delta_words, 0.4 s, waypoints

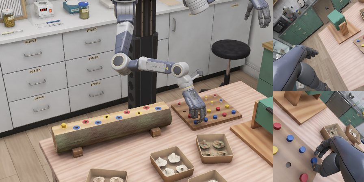R 271 1008 1468, 0 100 0, 57 0 -82, 21, tips 15 29 124, 24 65 125, 6 65 125, -10 40 66, -21 39 59. L 582 679 1829, 0 100 0, -47 0 88, 96, tips 15 12 123, 21 -106 124, 4 -106 125, -13 -107 122, -28 -104 102. Base. Camera 1915, 0 51 86, 100 1 0

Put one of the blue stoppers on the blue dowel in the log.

R down 15 tipaway 0 close 10t500502500i500490500m501496500r500500499l500500499 L right 0 B500500500
